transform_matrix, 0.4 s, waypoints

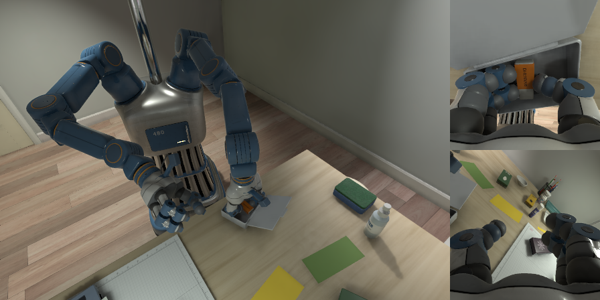R 745 24 159, 79 55 -26, 59 -59 56, 50, tips 0 -37 116, 15 36 118, -15 35 118. L 667 179 19, -1 2 -100, 43 -90 -3, 17, tips 0 21 107, 15 -19 109, -15 -19 109. Camera 1069 47 608, -73 16 -67, 27 96 -6
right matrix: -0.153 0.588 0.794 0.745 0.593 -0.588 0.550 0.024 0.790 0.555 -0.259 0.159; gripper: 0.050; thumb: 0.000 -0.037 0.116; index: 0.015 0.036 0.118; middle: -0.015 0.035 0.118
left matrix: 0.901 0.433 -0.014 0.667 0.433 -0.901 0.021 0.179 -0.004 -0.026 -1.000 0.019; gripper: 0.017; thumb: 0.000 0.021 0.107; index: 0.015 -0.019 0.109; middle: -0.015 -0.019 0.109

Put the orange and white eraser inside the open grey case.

right matrix: -0.153 0.588 0.794 0.745 0.593 -0.588 0.550 0.024 0.791 0.555 -0.259 0.159; index: 0.015 0.035 0.118; middle: -0.015 0.036 0.118
left matrix: 0.902 0.432 -0.016 0.667 0.433 -0.901 0.024 0.179 -0.004 -0.028 -1.000 0.028; gripper: 0.019; thumb: 0.000 0.022 0.108; index: 0.015 -0.020 0.109; middle: -0.015 -0.020 0.109
